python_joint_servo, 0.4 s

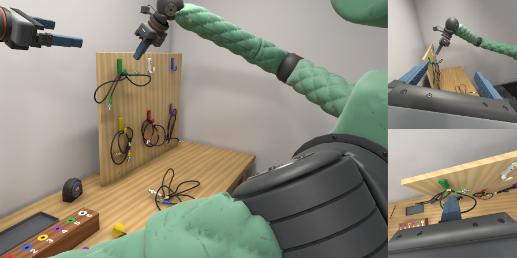R joints 103 35 -75 96 -103 82 41, 885 -76 482, 58 22 -79, 35 -94 0, 0. L joints 54 40 -8 110 -65 70 -40, 709 245 537, 18 -98 -7, -94 -15 -31, 110. Torso joints 584. Base. Camera -21 514 522, 69 -67 -27, -69 -72 5
right.servo_j([1.796, 0.614, -1.307, 1.672, -1.789, 1.431, 0.714])
right.gripper.move(0.000)
left.servo_j([0.940, 0.706, -0.142, 1.927, -1.130, 1.230, -0.695])
left.gripper.move(0.110)
torso.move(0.584)
base.move(0.000, 0.000, 0.000)

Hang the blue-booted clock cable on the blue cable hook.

right.servo_j([1.798, 0.625, -1.306, 1.690, -1.775, 1.441, 0.691])
